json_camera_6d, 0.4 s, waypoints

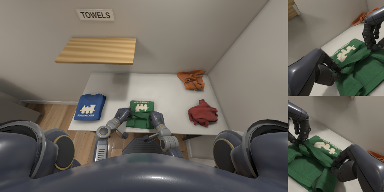R 45 152 668, -24 18 95, -9 -98 16, 2, tips 16 39 123, 20 55 125, 4 57 125, -13 56 123, -29 58 110. L -94 136 677, 31 23 92, -30 94 -13, 1, tips 13 -38 124, 21 -51 126, 4 -57 125, -13 -58 123, -29 -58 110. Base. Head 0 60. Camera 695, 0 -50 -87
{"right": {"position": [0.045, 0.152, 0.668], "rotation": [-0.966, 0.046, -0.253, -0.089, -0.983, 0.160], "gripper": 0.002, "thumb": [0.016, 0.039, 0.123], "index": [0.020, 0.055, 0.125], "middle": [0.004, 0.057, 0.125], "ring": [-0.013, 0.056, 0.123], "little": [-0.029, 0.058, 0.110]}, "left": {"position": [-0.094, 0.136, 0.677], "rotation": [0.904, 0.236, -0.357, -0.299, 0.945, -0.134], "gripper": 0.001, "thumb": [0.013, -0.038, 0.124], "index": [0.021, -0.051, 0.126], "middle": [0.004, -0.057, 0.125], "ring": [-0.013, -0.058, 0.123], "little": [-0.029, -0.058, 0.110]}, "base": [0.000, 0.000, 0.000], "head": [-0.001, 1.046]}

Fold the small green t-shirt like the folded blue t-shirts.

{"right": {"position": [0.045, 0.153, 0.665], "rotation": [-0.967, 0.030, -0.251, -0.090, -0.969, 0.232], "gripper": 0.031, "thumb": [0.015, 0.024, 0.125], "index": [0.021, 0.070, 0.126], "middle": [0.004, 0.070, 0.126], "ring": [-0.013, 0.070, 0.122], "little": [-0.027, 0.072, 0.109]}, "left": {"position": [-0.095, 0.137, 0.674], "rotation": [0.908, 0.218, -0.358, -0.305, 0.930, -0.206], "gripper": 0.032, "thumb": [0.015, -0.024, 0.125], "index": [0.021, -0.070, 0.126], "middle": [0.004, -0.070, 0.126], "ring": [-0.012, -0.070, 0.121], "little": [-0.028, -0.071, 0.110]}, "base": [0.000, 0.000, 0.000], "head": [-0.003, 1.044]}
